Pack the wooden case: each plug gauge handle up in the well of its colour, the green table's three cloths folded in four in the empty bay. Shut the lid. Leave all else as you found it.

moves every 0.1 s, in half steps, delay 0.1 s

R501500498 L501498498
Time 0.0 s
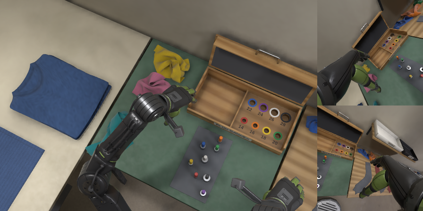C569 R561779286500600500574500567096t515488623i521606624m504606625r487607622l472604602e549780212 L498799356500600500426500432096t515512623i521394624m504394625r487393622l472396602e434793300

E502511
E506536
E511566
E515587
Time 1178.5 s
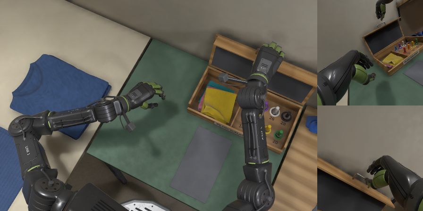C569 R569797404527579555534438571018t515530624i521563626m504564625r487563622l473566609e554804289 L480834377551585512439546435023t515472624i521435625m504434625r488433622l473432610e365819345

R502500503
R502502503500502500500
R504502502
R504502502
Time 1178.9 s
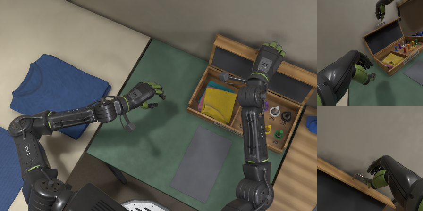C569 R570798405528579555535438571018t515530624i521563626m504564625r487563622l473566609e553804290 L480834377551585512439546435023t515472624i521435625m504434625r488433622l473432610e365819345

R504502502
R504502502
R505502504
R505502504
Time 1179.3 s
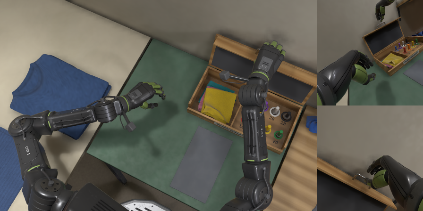C569 R571799406528579555535438571018t515530624i521563626m504564625r487563622l473566609e553804291 L480834377551585512439546435023t515472624i521435625m504434625r488433622l473432610e365819345

R502502503
R501502502
R503504501
R504504502
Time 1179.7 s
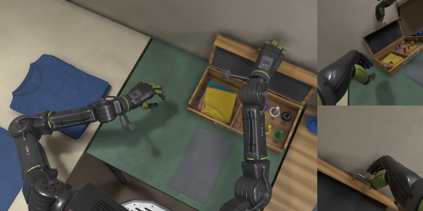C569 R571800408528579555535438571018t515530624i521563626m504564625r487563622l473566609e552804291 L480834377551585512439546435023t515472624i521435625m504434625r488433622l473432610e365819345

R501504502
R501504502
R503506501
R502506499
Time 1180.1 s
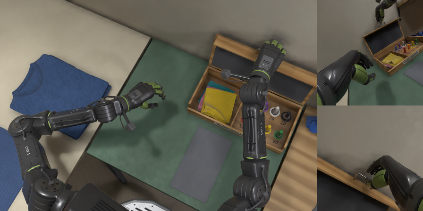C569 R572802409528579555535438571018t515530624i521563626m504564625r487563622l473566609e551804292 L480834377551585512439546435023t515472624i521435625m504434625r488433622l473432610e365819345

R501506497
R501506497
R501506497
R499506496
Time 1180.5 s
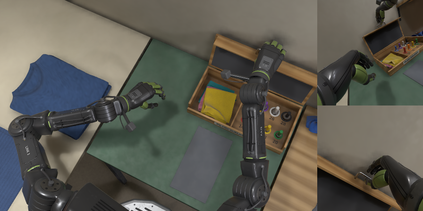C569 R572803409528579555535438571018t515530624i521563626m504564625r487563622l473566609e551804292 L480834377551585512439546435023t515472624i521435625m504434625r488433622l473432610e365819345

R499506496
R501506497
R501504497
R501502497501500502500
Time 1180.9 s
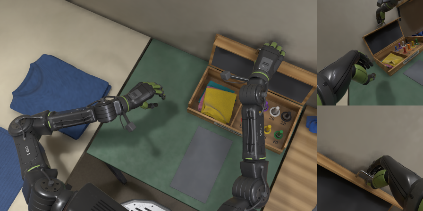C569 R572806409528579555535438571018t515530624i521563626m504564625r487563622l473566609e551806292 L480834377551585512439546435023t515472624i521435625m504434625r488433622l473432610e365819345

hold
R499498496
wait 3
Rt500504500i500495500m500495500r500495500l500495500
R501498497
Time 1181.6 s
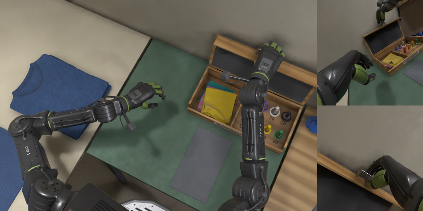C569 R572806409527579555535438570018t515530624i521563626m504564625r487563622l473566609e551806292 L480834377551585512439546435023t515472624i521435625m504434625r488433622l473432610e365819345

Rt500504500i500494500m500495500r500494500l500494500
Rt500505500i500500499m500500499r500494500l500494500
Rr500494500l500494500
Rt500505500m500501500r500494500l500494500
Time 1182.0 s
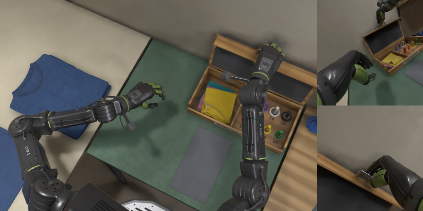C569 R572806409527579555535438570010t515535624i521560626m504560626r487557622l473559610e551806292 L480834377551585512439546435023t515472624i521435625m504434625r488433622l473432610e365819345

Rt500505500r501500499
Rt500505500i500501500r501500499
R501502497t500501499i501500500m500499499l500504500
Rt500507497i500496499m501497499r500498499l500503500
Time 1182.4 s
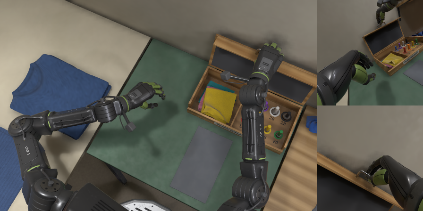C569 R572806409528579555535438570006t516540625i521561625m504561626r487556622l472553610e551806292 L480834377551585512439546435023t515472624i521435625m504434625r488433622l473432610e365819345

hold
hold
R501502497t500504499m500497499
hold
hold
R501504497
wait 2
